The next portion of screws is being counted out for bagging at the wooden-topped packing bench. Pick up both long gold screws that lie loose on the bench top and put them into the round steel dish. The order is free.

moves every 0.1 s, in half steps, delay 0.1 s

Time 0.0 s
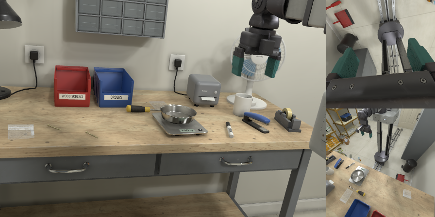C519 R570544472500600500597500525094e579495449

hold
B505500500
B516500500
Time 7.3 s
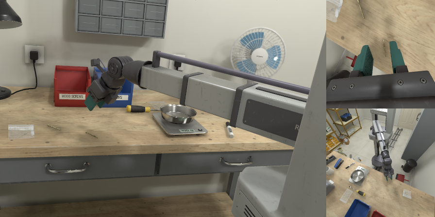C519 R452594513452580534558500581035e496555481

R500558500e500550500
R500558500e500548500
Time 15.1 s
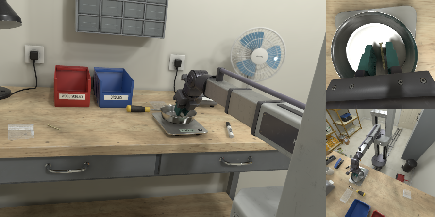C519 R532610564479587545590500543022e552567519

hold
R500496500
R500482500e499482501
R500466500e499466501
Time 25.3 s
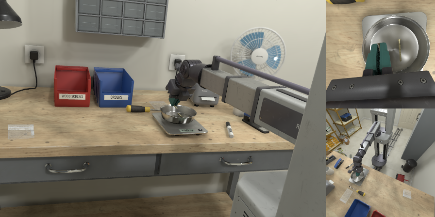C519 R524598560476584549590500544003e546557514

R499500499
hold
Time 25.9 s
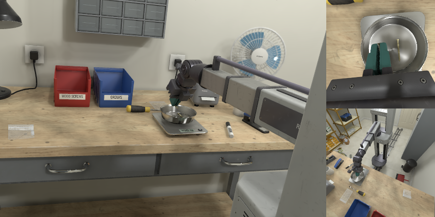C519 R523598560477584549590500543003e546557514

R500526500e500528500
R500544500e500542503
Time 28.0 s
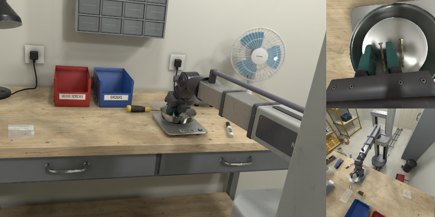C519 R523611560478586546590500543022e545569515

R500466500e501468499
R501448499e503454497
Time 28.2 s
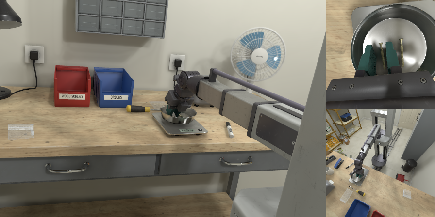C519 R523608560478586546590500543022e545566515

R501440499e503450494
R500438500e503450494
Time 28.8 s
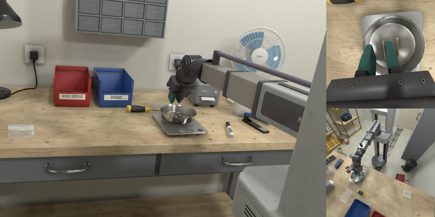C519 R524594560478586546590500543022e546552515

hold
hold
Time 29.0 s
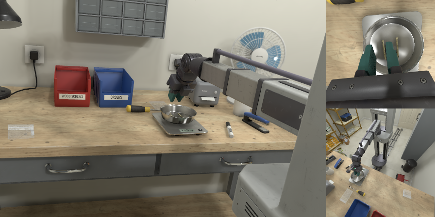C519 R524594560478586546590500543022e546552515

hold
R513500474500500500540
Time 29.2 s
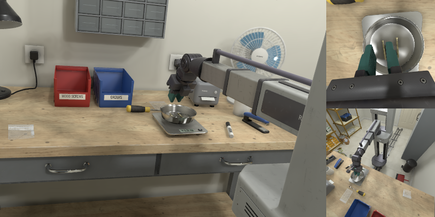C519 R524594560478586546590500543022e546552515

R528500445500500500540
R545498414500500500540
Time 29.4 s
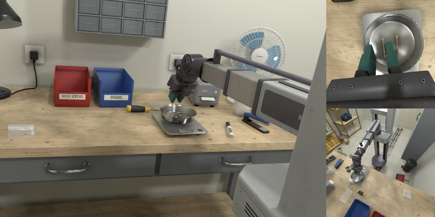C519 R526594555478586546590500543022e548552510

R551498401500500500540
R554500392500500500540
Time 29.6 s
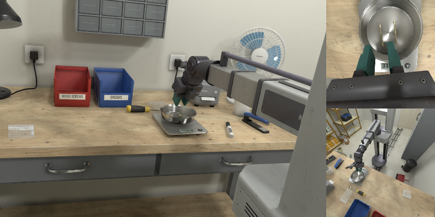C519 R530594548478586546590500543031e550552506

R551500395499500499540
R544500413499500499540
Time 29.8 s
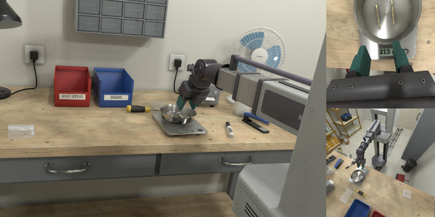C519 R536594535478586546590500543053e558552490

R532500437499500499540
R518502465500500500532
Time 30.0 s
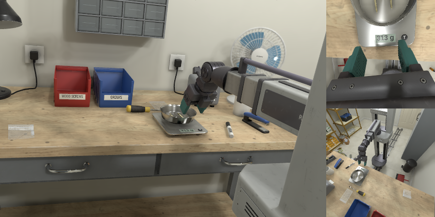C519 R539594529478586546590500543066e560552486

hold
hold
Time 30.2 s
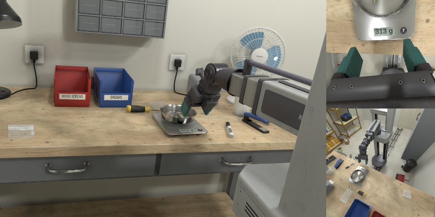C519 R541594526478586546590500543084e562552482

hold
hold
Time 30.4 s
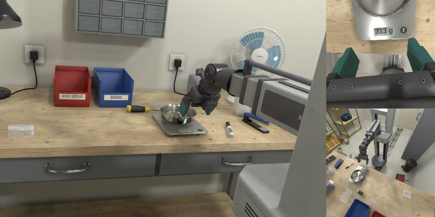C519 R540594526478586546590500543094e563552482

hold
hold
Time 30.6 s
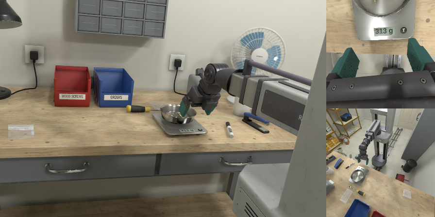C519 R540594526478586546590500543094e562552482

hold
hold
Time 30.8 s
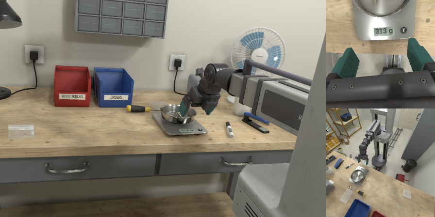C519 R540594526478586546590500543094e562552482

hold
hold
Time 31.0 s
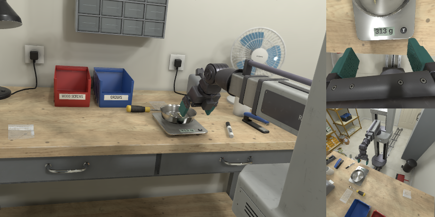C519 R540594526478586546590500543094e562552482

hold
hold
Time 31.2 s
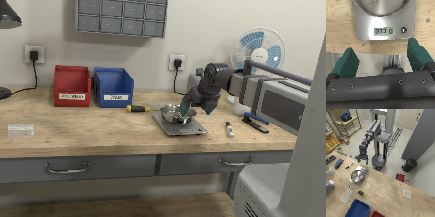C519 R540594526478586546590500543094e562552482

done
